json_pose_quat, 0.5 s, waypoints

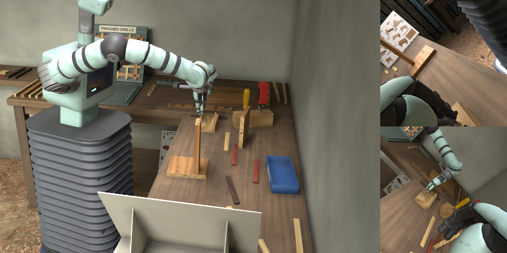R 537 18 283, -2 12 -99, -17 98 12, 45, tips 13 10 104, 18 68 106, 4 67 105. L 385 416 80, 1 -2 -100, -17 99 -2, 0, tips 13 -34 104, 18 -43 105, 4 -46 106. Base. Camera 1110 -1414 893, -36 84 -41, 92 40 2
{"right": {"position": [0.537, 0.018, 0.283], "rotation": [0.005, 0.086, -0.994, -0.060], "gripper": 0.045, "thumb": [0.013, 0.010, 0.104], "index": [0.018, 0.068, 0.106], "middle": [0.004, 0.067, 0.105]}, "left": {"position": [0.385, 0.416, 0.080], "rotation": [0.002, -0.086, 0.996, -0.008], "gripper": 0.000, "thumb": [0.013, -0.034, 0.104], "index": [0.018, -0.043, 0.105], "middle": [0.004, -0.046, 0.106]}, "base": [0.000, 0.000, 0.000]}

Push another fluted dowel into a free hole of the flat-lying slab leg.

{"right": {"position": [0.538, 0.018, 0.283], "gripper": 0.044, "middle": [0.004, 0.068, 0.105]}, "left": {"position": [0.399, 0.336, 0.102], "rotation": [0.003, -0.145, 0.989, -0.012], "thumb": [0.013, -0.039, 0.102], "index": [0.018, -0.042, 0.104], "middle": [0.004, -0.043, 0.104]}}
